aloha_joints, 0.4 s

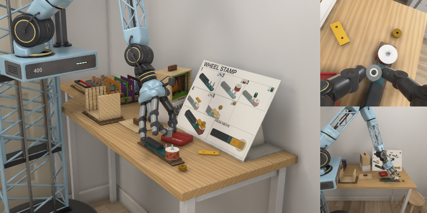R joints -33 40 -20 126 -1 -15 106, 705 132 96, 55 -2 -84, 8 -99 8, 21, tips 0 -23 175, 30 98 175, 0 21 178, -30 98 175. Torso joints 611. Base. Camera 1678 -856 609, -68 67 -30, 70 71 0
[-0.576, 0.695, -0.351, 2.193, -0.012, -0.256, 1.843, 0.14, 0.000, -0.023, 0.175, 0.030, 0.098, 0.175, 0.000, 0.021, 0.178, -0.030, 0.098, 0.175, 0.611, 0.000, 0.000, 0.000]

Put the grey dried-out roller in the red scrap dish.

[-0.344, 0.644, -0.138, 2.193, -0.557, -0.244, 1.926, 0.04, 0.000, -0.017, 0.173, 0.030, 0.099, 0.175, 0.000, 0.010, 0.175, -0.030, 0.098, 0.175, 0.611, 0.000, 0.000, 0.000]
